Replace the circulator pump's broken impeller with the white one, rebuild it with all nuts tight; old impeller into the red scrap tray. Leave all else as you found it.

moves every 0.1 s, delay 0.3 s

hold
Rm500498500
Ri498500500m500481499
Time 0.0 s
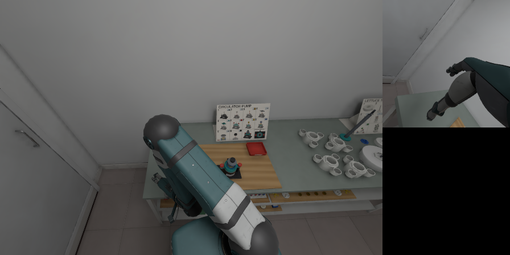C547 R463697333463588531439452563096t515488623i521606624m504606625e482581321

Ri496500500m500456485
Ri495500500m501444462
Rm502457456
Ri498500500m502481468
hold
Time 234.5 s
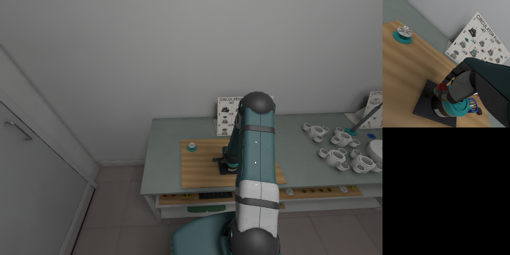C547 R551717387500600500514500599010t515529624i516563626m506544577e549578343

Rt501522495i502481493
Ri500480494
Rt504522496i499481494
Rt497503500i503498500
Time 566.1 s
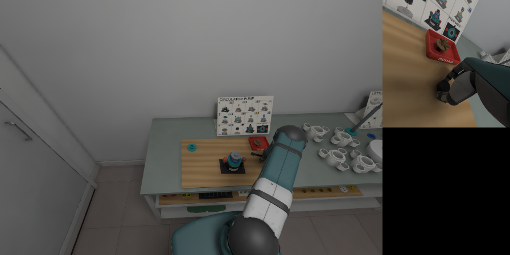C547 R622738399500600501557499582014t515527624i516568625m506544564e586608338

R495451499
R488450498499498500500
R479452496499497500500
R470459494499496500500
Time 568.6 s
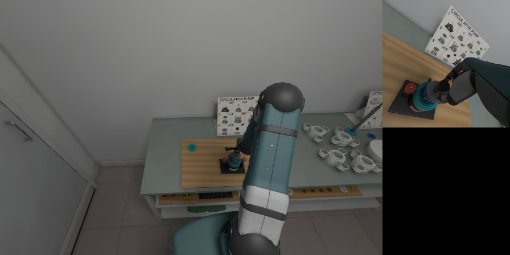C547 R569700388500600501529500596015t516527624i516568625m506545563e556564332

hold
hold
Rt501510498i501490498m500500501
Rt500500499i500501500m500500502
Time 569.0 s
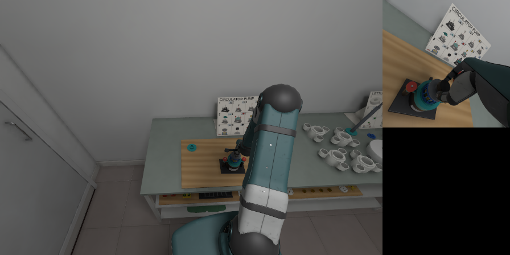C547 R569702388500600501529499596015t515527624i516568625m506545563e557565333

Rt500495500i501505500m500500503
Rt496496500i505504500
Rt489499500i511500500m500500502
Rt483505500i515495500m500500502
Rt484508500i514492500
Rt492510500i507491499m500500502
Rt502511500i499490499
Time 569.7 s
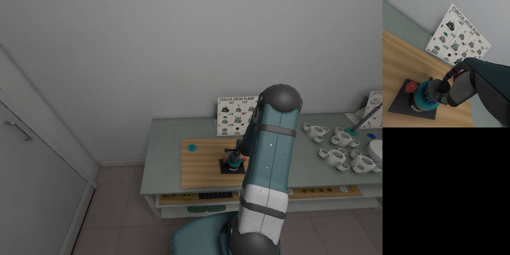C547 R569702388500600501529500596020t511523624i521572625m506545566e557565333

Rt509513499i494488497
Rt511508500i493491498m500500501
hold
Rt511506499i494493498
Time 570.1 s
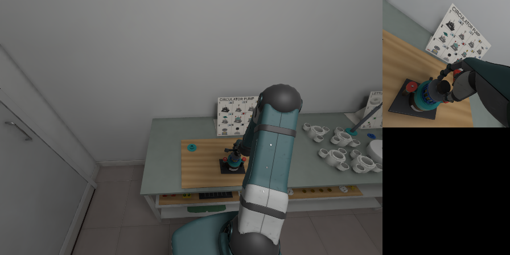C547 R569702388500600501529500596006t497533624i533562624m506545568e557565333

Rt511507498i493493497
Rt512507498i492494497
Rt513508497i492493496
Rt513510497i492492497
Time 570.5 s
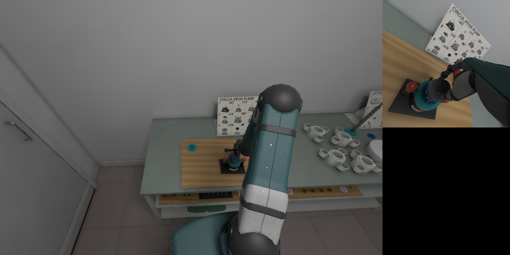C547 R569702388500600501529500596006t501532625i530562625m506545569e557565333

Rt512511496i493491497m500500501
Rt511512496
Rt505500499i496501500
Rt503498500i498503500
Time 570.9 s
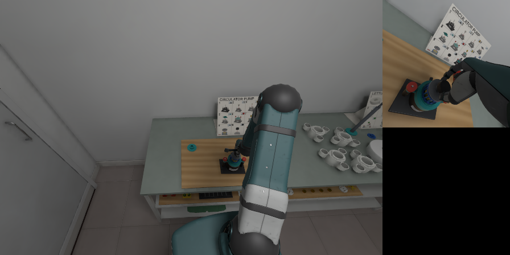C547 R569702388500600501529500596013t509527624i521567625m506545569e557565333

Rt502496500i499505500
Rt499497500i501504500
Rt491498500i508501500
Rt484503500i515496500
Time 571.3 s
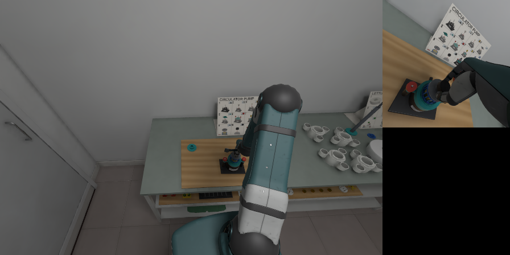C547 R569702388500600501529499596017t516526624i515570625m506545570e557566333

Rt481508500i517492500
Rt488510500i512491500
Rt498511500i503490499
Rt506512499i495489498
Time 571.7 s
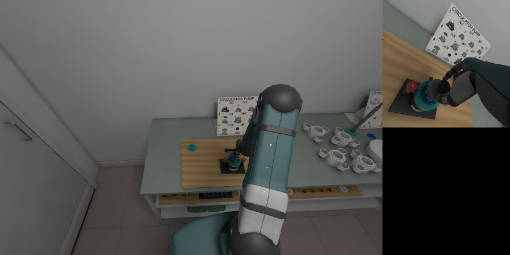C547 R569702388500600501529500596020t509523624i522572625m506545570e557565333

Rt509512499i492488497
Rt510507499i494492497
Rt510506499i494493497
Rt512506499i494494497
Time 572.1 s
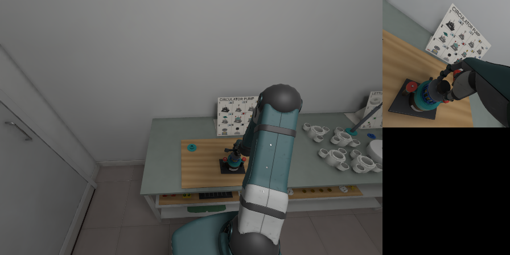C547 R569702388500600501529500596004t499533624i532561624m506545570e557565333

Rt512507498i493494497
Rt513508497i492493497
Rt513509497i492493497
Rt512510497i492491497
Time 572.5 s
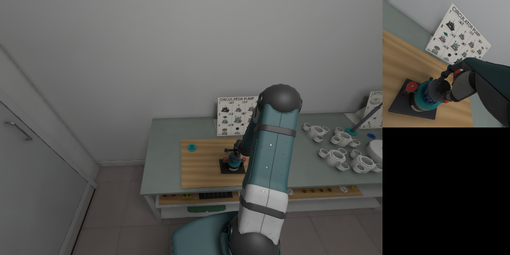C547 R569702388500600501529500596007t502531624i529562625m506545570e557565333

Rt511512497i494490497
Rt509513496
Rt504499499i497502500
Rt502496499i498505500
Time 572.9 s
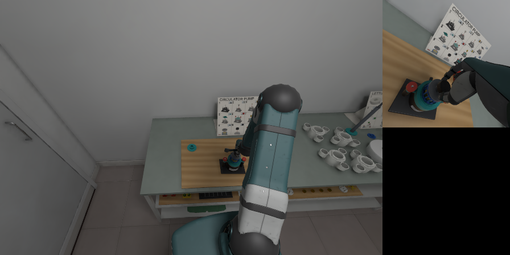C547 R569702388500600501529500596014t511527624i520567625m506545570e557566333

Ri499505500
Rt494497500i505503500
Rt487501500i513498500
Rt482506500i518493500
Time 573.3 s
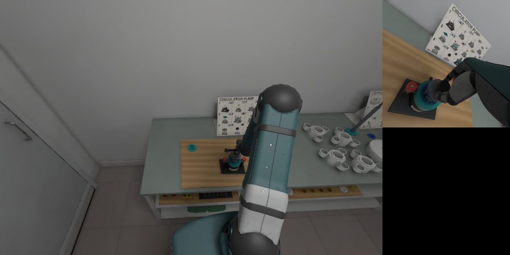C547 R569702388500600501529499596017t516525624i515570625m506545570e557566333

Rt484509500i515492500
Rt493510500i506491499
Rt503512500i497489498
Rt509513499i493488497
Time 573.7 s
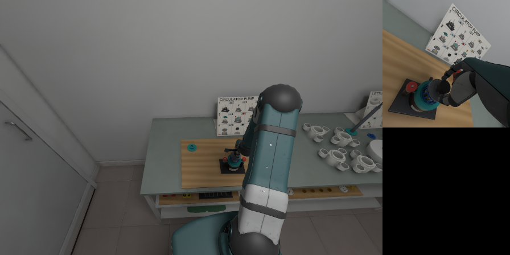C547 R569702388500600501529500596018t505524624i527570625m506545570e557565333

Rt511508500
Ri494493498
Rt511506499
Rt512507498i493494497
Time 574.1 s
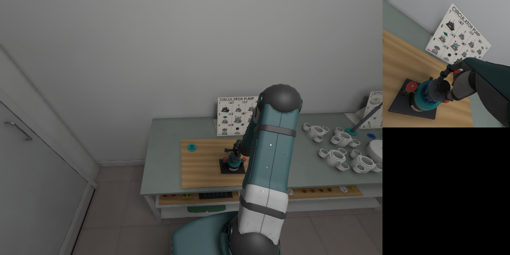C547 R569702388500600501529500596004t499534624i531561624m506545570e557565333

Rt512507497i492493497
Rt513508497i491493497
Rt513510497i492492497
Rt512512497i493491497
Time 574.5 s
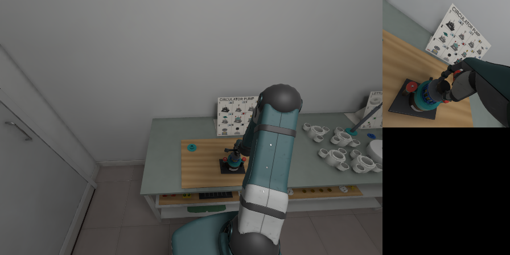C547 R569702388500600501529500596008t502531624i528563625m506545570e557565333

Rt511513496
Rt505500499i496501500
Rt502497499i498503500
Rt501495500i499505500
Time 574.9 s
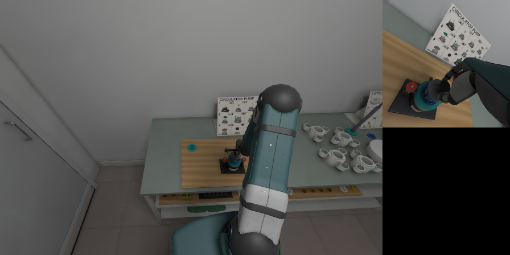C547 R569702388500600501529499596014t512527624i518567625m506545570e557566333

Rt498497500i503504500
Rt490499500i510501500
Rt483505500i516495500
Rt482508500i516491500
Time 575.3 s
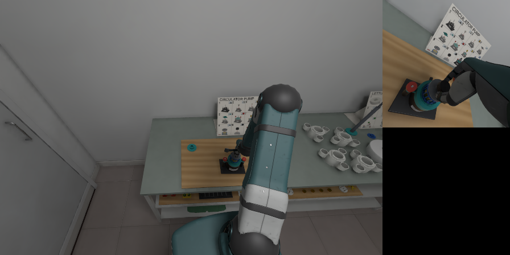C547 R569702388500600501529499596018t516524624i514571625m506545570e557565333

Rt490510500i510491499
Rt500511500i501490499
Rt507512499i494489497
Rt510512498i493489497
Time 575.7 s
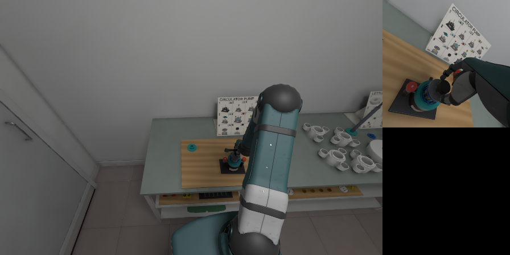C547 R569702388500600501529500596016t501526624i530569625m506545570e557565333

Rt510507499i494493498
Rt510507499
Rt511506499i493494498
Rt512507498i493494497
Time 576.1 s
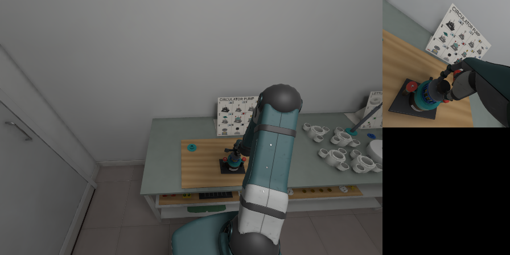C547 R569702388500600501529500596004t499534624i531561624m506545570e557565333

Rt513508497i492493496
Rt513510497i492492497
Rt512511497i492491497
Rt511512496i494490497
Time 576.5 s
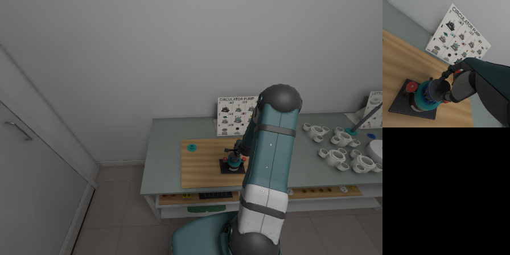C547 R569702388500600501529499596009t504530624i527564625m506545570e557565333

hold
Rt503498499i498502500
Rt501495500i499505500
Rt499496500i500505500
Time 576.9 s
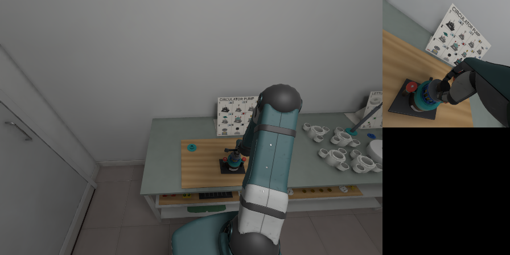C547 R569702388500600501529499596014t514527624i516568625m506545570e557566333

Rt493498500i507503500
Rt485503500i514498500
Rt481507500i517493500
Rt486509500i513491500
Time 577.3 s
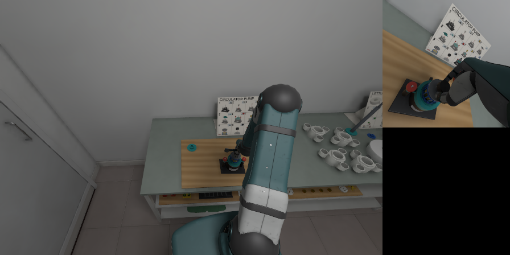C547 R569702388500600501529499596020t517523624i514572625m506545570e557565333

Rt496510499i505490499
Rt505512499i497489498
Rt509512499i493488497
Rt510508500i494492498
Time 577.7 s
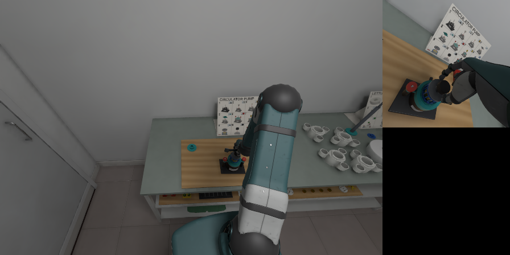C547 R569702388500600501529500596013t498528624i532567625m506545570e557565333

Rt510507500i494493498
Rt511507499i494494498
Rt512507498i493494497
Rt513508497i492494497
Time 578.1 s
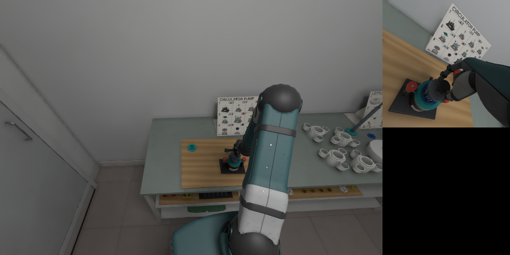C547 R569702388500600501529500596004t500533624i531560624m506545570e557565333

Rt513509497i492493497
Rt513510497i492492497
Rt511511497i493490497
Rt510512496
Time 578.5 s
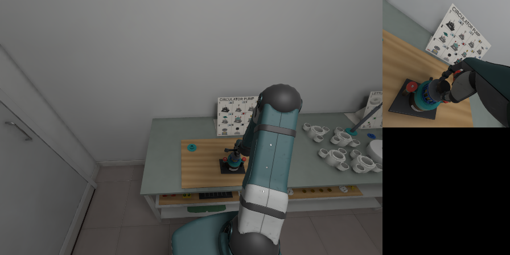C547 R569702388500600501529500596010t505529624i526564625m506545570e557565333

Rt504499499i497501500
Rt502496499i498504500
Rt501496500i499505500
Rt496497500i504503500
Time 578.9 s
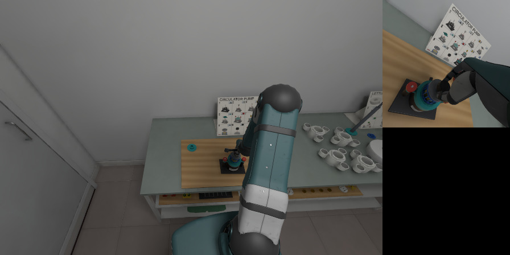C547 R569702388500600501529499596014t515527624i516568625m506545570e557565333

Rt488500500i512500500
Rt482505500i517495500
Rt483509500i516492500
Rt491510500i508491499
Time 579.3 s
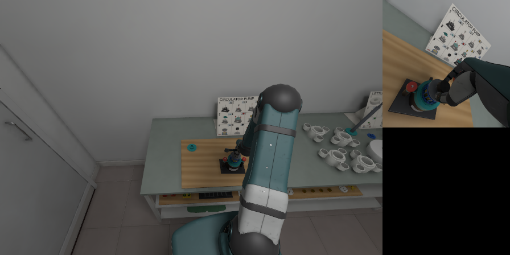C547 R569702388500600501529500596020t516523624i515572625m506545570e557565333

Rt501511499i499489498
Rt508512499i493488497
Rt511508500i493491498
hold
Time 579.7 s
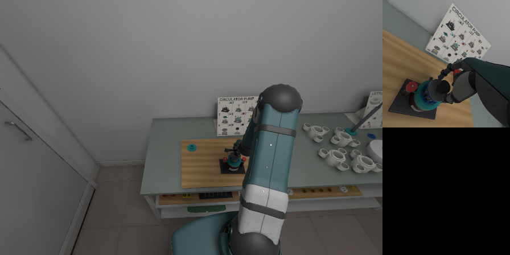C547 R569702388500600501529500596010t497530624i534565625m506545570e557565333

Rt511507499i494493498
Rt511507498i493494497
Rt512507498i492494497
Rt513508497i492493496
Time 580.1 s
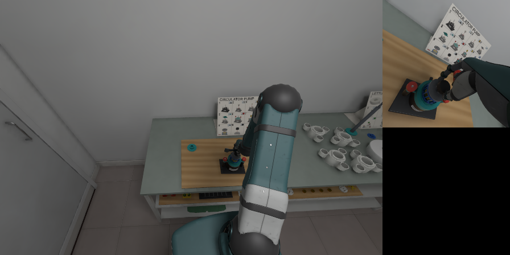C547 R569702388500600501529500596005t500533624i530561625m506545570e557565333

Rt513510497i493492497
Rt512511496i493491497
Rt510512496
Rt506500499i496501500
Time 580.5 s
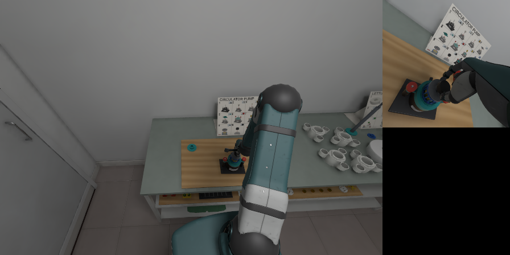C547 R569702388500600501529500596011t506529624i523566625m506545570e557565333

Rt503498500i498503500
Rt502495500i499505500
Rt498496500i501504500
Rt491498500i508501500
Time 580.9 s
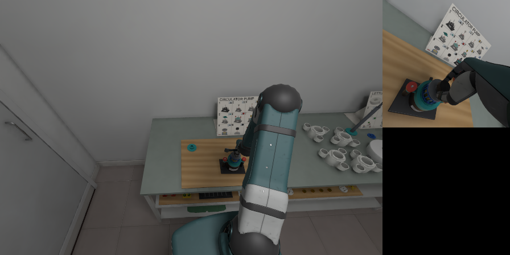C547 R569702388500600501529499596015t515527624i515568625m506545570e557566333

Rt484504500i515496500
Rt482508500i517492500
Rt488510500i512491500
Rt498510500i503491499
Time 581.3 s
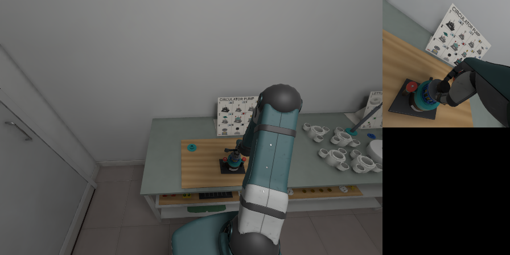C547 R569702388500600501529500596021t514522624i517573625m506545570e557565333

Rt506512499i495489498
Rt510512499i493488497
Rt510508500i494492498
Rt510507499i494493497
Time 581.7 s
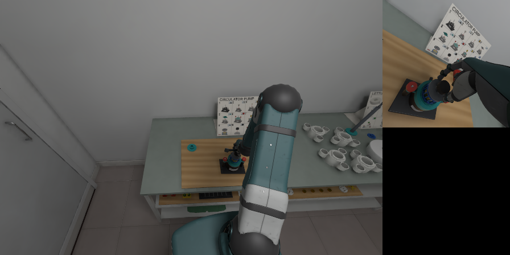C547 R569702388500600501529500596008t497532624i534563625m506545570e557565333

Rt511507498i493494497
Rt512507498i493494497
Rt513508497i492493497
Rt513509497i492492497
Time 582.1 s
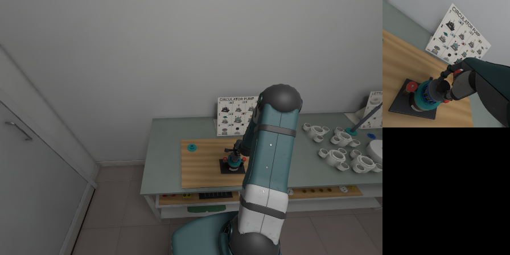C547 R569702388500600501529500596005t501533625i530561625m506545570e557565333

Rt513511497i493491497
Rt511512497i494490497
Rt509513496
Rt504499499i497502500
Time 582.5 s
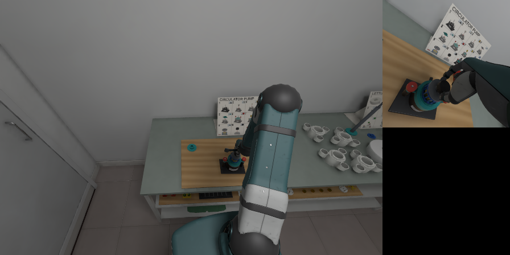C547 R569702388500600501529499596013t508528624i522566625m506545570e557566333

Rt502496499i498505500
Rt500495500i499505500
Rt494497500i505503500
Rt487501500i513499500
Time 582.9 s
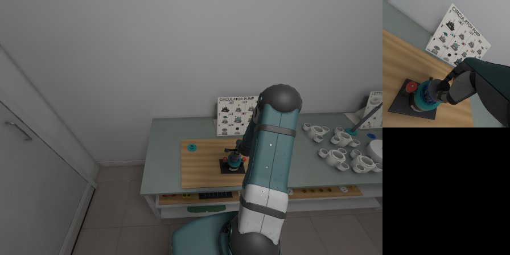C547 R569702388500600501529499596015t516527624i515568625m506545570e557566333

Rt482507500i518493500
Rt484509500i515491500
Rt493510500i506491499
Rt503511499i497489498
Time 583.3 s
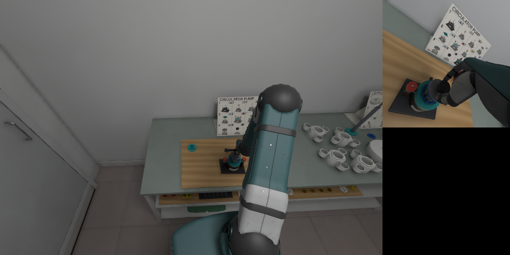C547 R569702388500600501529500596021t511523624i520573625m506545570e557565333

Rt510513499i493488497
Rt511508500i494491498
Rt511507500i495493498
Rt511506499i494494497
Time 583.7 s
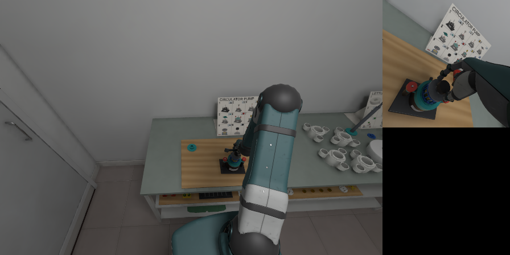C547 R569702388500600501529500596005t498533624i532562624m506545570e557565333

Rt512507498i493494497
Rt513507497i492494497
Rt514508497i492493497
Rt513510497i492492497
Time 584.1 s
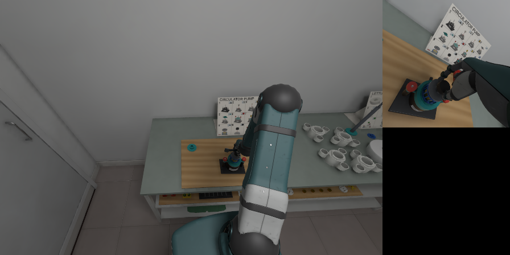C547 R569702388500600501529500596006t501532625i530562625m506545570e557565333

Rt512511497i493491497
Rt510512496
Rt505500499i496501500
Rt503497499i498504500
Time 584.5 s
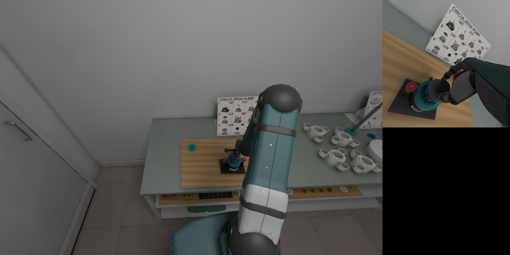C547 R569702388500600501529499596013t510528624i521567625m506545570e557566333

Rt502495500i499505500
Rt497497500i502503500
Rt489499500i509500500
Rt483505500i516495500
